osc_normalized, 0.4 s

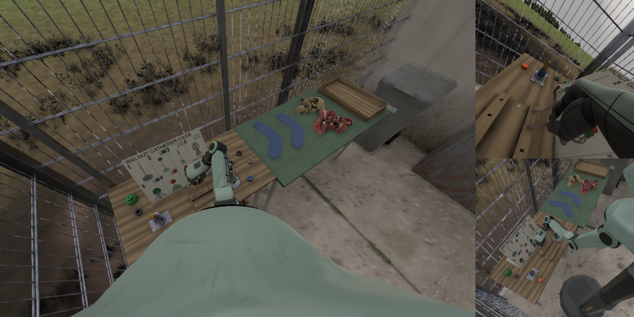R 552 176 95, -5 12 -99, -25 96 13, 0, tips 20 46 148, 22 64 150, 8 52 88, -14 48 78. Base. Camera 101 -7 979, 55 -6 -83, -10 -99 0

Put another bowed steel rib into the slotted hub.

[0.008, -0.006, 0.215, -0.002, -0.014, 0.000, 1.00, 0.001, 0.024, -0.011, 0.008, -0.025, -0.010, 0.000, 0.002, -0.026, 0.000, 0.000, -0.020, 0.000, 0.000, 0.000]
